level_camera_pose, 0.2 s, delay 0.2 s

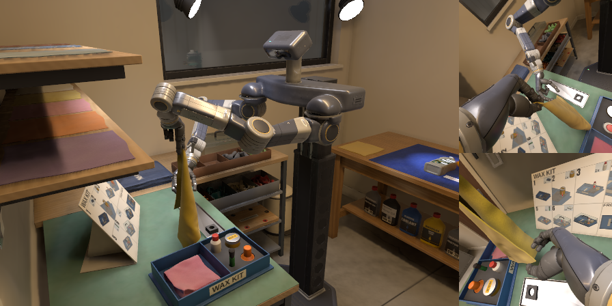R -183 593 1158, 39 58 -72, -91 12 -39, 36, tips 15 21 124, 23 72 125, 6 73 125, -10 40 66, -21 39 60. L -186 386 1070, 0 100 0, 1 0 -100, 0, tips 13 -39 125, 25 -47 125, 7 -50 125, -10 -43 56, -22 -42 51. Base. Camera 1576, -1 35 94, 100 3 0
R454648539539558428409512461036t500500500i500500500m500500500r500500500l500500500 L454597517500600500501500400000t500500500i500500500m500500500r500500500l500500500 B500500500

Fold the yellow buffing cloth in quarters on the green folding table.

R457651536539558428409512461036 L454596518t504473489i495509496m498510495l501501500
